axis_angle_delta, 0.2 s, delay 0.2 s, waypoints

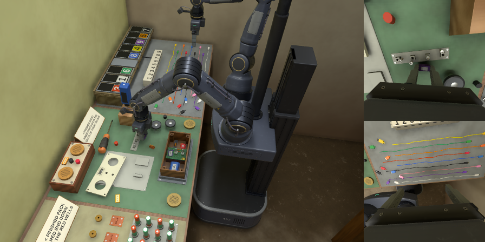R 323 -307 1092, 0 0 -100, 0 -100 0, 110. L 494 212 845, 0 0 -100, -18 -98 0, 29. Base. Camera 177 1069 1890, 10 -68 -72, -99 -17 2

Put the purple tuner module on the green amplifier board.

right position: -0.1 0.0 0.0; rotation: -0.13 -0.99 0.00 0.1
left position: -2.5 1.5 5.2; rotation: 0.87 0.40 0.29 0.3; gripper: 0.0
base: 0.0 0.0 0.0
